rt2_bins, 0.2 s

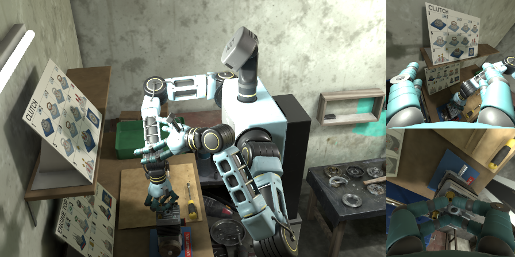R 371 40 208, -5 8 -100, -89 -46 0, 4, tips 19 -11 108, 19 10 108, -19 7 110, -19 -6 110. L 384 204 640, 74 -59 -32, -54 -81 23, 112, tips 19 66 131, 19 -66 131, -19 -66 131, -19 66 131. Base. Camera 399 1167 1305, -11 -83 -55, -99 16 -3

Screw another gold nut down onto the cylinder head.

0 130 129 128 128 128 105 255 128 128 128 128 128 128 128 128 128 128 128 128 128 128 128 128 128 128 0 128 128 128 128 128 128 128 128 128 128 128 128 128 128 128
